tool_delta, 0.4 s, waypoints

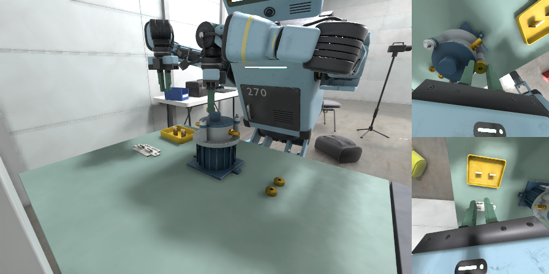R -165 90 780, 0 100 1, 92 0 -39, 18. L 15 133 612, -1 100 0, 4 0 100, 28. Base. Camera 311, 0 36 93, 100 1 0

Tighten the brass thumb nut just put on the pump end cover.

R500500500501500499500 L500500499500499604494 B500501500
